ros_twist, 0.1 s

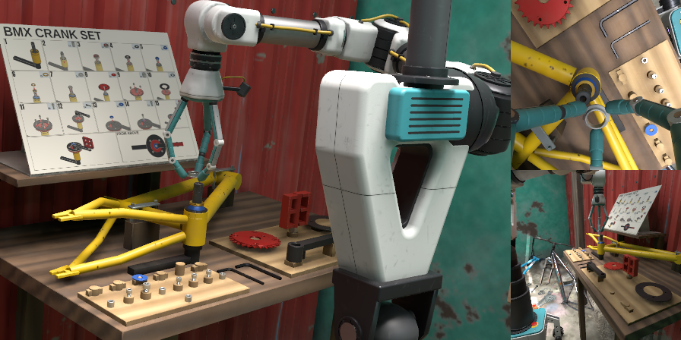R 540 -19 187, 0 1 -100, -62 78 1, 26, tips 0 -19 199, 17 9 199, -17 11 199. Base. Camera -675 800 531, 76 -61 -22, -60 -79 11

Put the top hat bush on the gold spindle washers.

twist: {linear: {x: 0.013, y: -0.036, z: -0.036}, angular: {x: 0.00, y: 0.00, z: 0.00}}
gripper: {position: 0.011}
thumb: {thumb_x: 0.000, thumb_y: 0.000, thumb_z: 0.000}
index: {index_x: 0.000, index_y: 0.000, index_z: 0.000}
middle: {middle_x: 0.000, middle_y: 0.000, middle_z: 0.000}
cmd_vel: {linear: {x: 0.000, y: 0.000}, angular: {z: 0.00}}
